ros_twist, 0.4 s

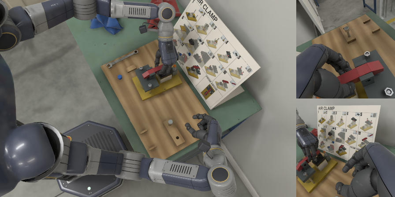R 494 -275 258, -24 73 -64, 95 32 0, 11, tips 16 29 124, 15 66 125, 6 44 74, -10 40 66, -21 39 60. L 532 15 134, -32 3 -95, 4 100 2, 14, tips 15 -32 124, 23 -61 125, 6 -62 125, -10 -43 56, -22 -42 51. Base. Camera 267 -411 1049, 16 33 -93, 88 -48 -2

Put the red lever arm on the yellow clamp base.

right_twist: {linear: {x: 0.000, y: 0.000, z: 0.000}, angular: {x: 0.00, y: 0.00, z: 0.00}}
right_gripper: {position: 0.011}
right_thumb: {thumb_x: 0.000, thumb_y: 0.000, thumb_z: 0.000}
right_index: {index_x: 0.000, index_y: 0.000, index_z: 0.000}
right_middle: {middle_x: 0.000, middle_y: 0.000, middle_z: 0.000}
right_ring: {ring_x: 0.000, ring_y: 0.000, ring_z: 0.000}
right_little: {little_x: 0.000, little_y: 0.000, little_z: 0.000}
left_twist: {linear: {x: -0.001, y: 0.000, z: -0.002}, angular: {x: 0.00, y: 0.00, z: -0.01}}
left_gripper: {position: 0.021}
left_thumb: {thumb_x: -0.010, thumb_y: 0.064, thumb_z: 0.021}
left_index: {index_x: 0.007, index_y: -0.041, index_z: 0.012}
left_middle: {middle_x: 0.001, middle_y: -0.035, middle_z: 0.012}
left_ring: {ring_x: 0.000, ring_y: 0.000, ring_z: 0.000}
left_little: {little_x: 0.000, little_y: 0.000, little_z: 0.000}
cmd_vel: {linear: {x: 0.000, y: 0.000}, angular: {z: 0.000}}
